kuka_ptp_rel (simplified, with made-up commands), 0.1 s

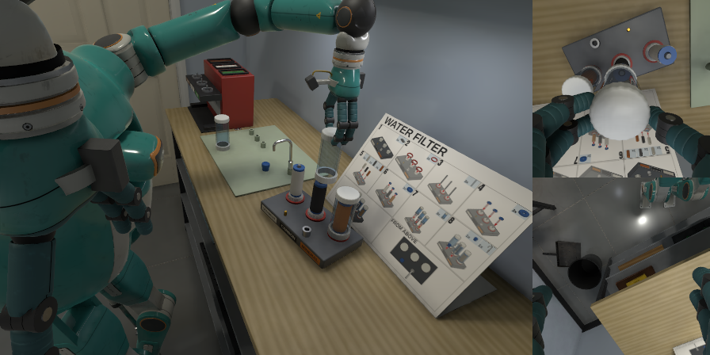R joints 102 109 -51 132 129 -104 -35, 260 -320 350, 0 0 -100, 0 100 0, 126, tips 0 -75 146, 12 74 147, -12 74 147. L joints 114 53 -82 78 -72 93 152, 543 155 279, 1 0 -100, -23 97 0, 43, tips 0 30 145, 12 -31 146, -12 -29 147. Torso joints 466. Base. Camera 398 -478 571, -1 83 -56, 100 4 5

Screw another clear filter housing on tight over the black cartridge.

L: PTP_REL {A1 -0.73, A2 0.36, A3 -0.50, A4 1.48, A5 -0.25, A6 -1.29, A7 4.63}
L: GRIP(28.9)
